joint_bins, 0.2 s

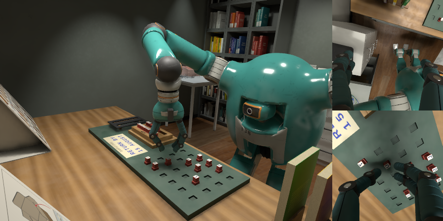R joints 140 62 -113 99 -62 71 97, 515 -154 78, -7 1 -100, -74 67 6, 24, tips 0 -21 146, 12 20 146, -12 19 147. L joints 150 97 -72 118 -46 115 -26, 329 278 321, 0 -1 -100, -1 -100 1, 126, tips 0 75 145, 12 -74 147, -12 -74 147. Torso joints 366. Base. Camera 1002 219 376, -75 -60 -29, -63 77 4

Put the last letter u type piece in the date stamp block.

122 123 128 124 125 123 129 48 128 128 128 128 128 128 128 128 128 128 128 128 128 128 128 128 255 128 128 128 128 128 128 128 128 128 128 128 128 128
